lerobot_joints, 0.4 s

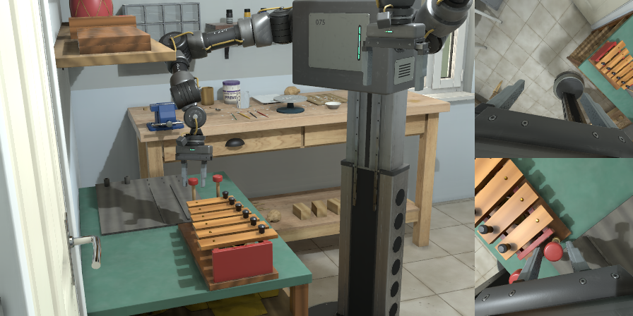R joints 78 48 -114 107 -45 -22 -73, 482 -294 155, 22 15 -96, 55 -83 0, 48. L joints -37 140 43 100 -75 35 138, 499 389 543, 0 0 -100, 0 -100 0, 110. Torso joints 901. Base. Camera 1559 967 740, -68 -67 -29, -70 72 -3
{"right_j1.pos": 77.6, "right_j2.pos": 48.5, "right_j3.pos": -113.6, "right_j4.pos": 107.3, "right_j5.pos": -44.8, "right_j6.pos": -22.3, "right_j7.pos": -72.8, "right_grip.pos": 43, "left_j1.pos": -37.4, "left_j2.pos": 139.9, "left_j3.pos": 42.8, "left_j4.pos": 100.3, "left_j5.pos": -75.5, "left_j6.pos": 35.5, "left_j7.pos": 138.3, "left_grip.pos": 100, "t1.pos": 901.5, "forward.pos": 0.0, "left.pos": 0.0, "turn_left.pos": 0.0}

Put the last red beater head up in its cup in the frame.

{"right_j1.pos": 82.9, "right_j2.pos": 51.5, "right_j3.pos": -112.0, "right_j4.pos": 113.1, "right_j5.pos": -50.8, "right_j6.pos": -20.6, "right_j7.pos": -68.8, "right_grip.pos": 63, "left_j1.pos": -37.4, "left_j2.pos": 139.9, "left_j3.pos": 42.9, "left_j4.pos": 100.3, "left_j5.pos": -75.5, "left_j6.pos": 35.5, "left_j7.pos": 138.4, "left_grip.pos": 100, "t1.pos": 901.5, "forward.pos": -0.1, "left.pos": 0.0, "turn_left.pos": 0.0}
